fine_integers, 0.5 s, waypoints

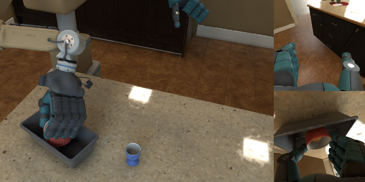R 355 -704 101, -4 -60 -80, 89 -39 25, 73, tips 0 -52 180, 43 47 184, 14 47 184, -14 47 184, -43 47 184. L 628 260 81, 66 -51 -55, -62 -78 -2, 156, tips 0 97 180, 43 -93 183, 14 -93 183, -14 -93 183, -43 -93 183. Camera 772 -1182 741, -22 73 -64, 95 31 2
35463,-70397,10052,22025,13193,-4841,7258,0,-5157,18003,4273,4683,18384,1424,4680,18384,-1424,4679,18384,-4273,4679,18384,62754,26049,8123,23840,-8482,12989,15640,0,9662,18022,4273,-9340,18342,1425,-9340,18342,-1424,-9340,18342,-4273,-9340,18342

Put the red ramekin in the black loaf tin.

35421,-70273,6403,22007,13190,-4815,5810,0,-3855,17835,4273,3967,18328,1424,3968,18328,-1424,4089,18335,-4273,4089,18335,62775,26073,8114,23821,-8475,13011,15640,0,9662,18022,4273,-9340,18342,1424,-9340,18342,-1424,-9340,18342,-4273,-9340,18342
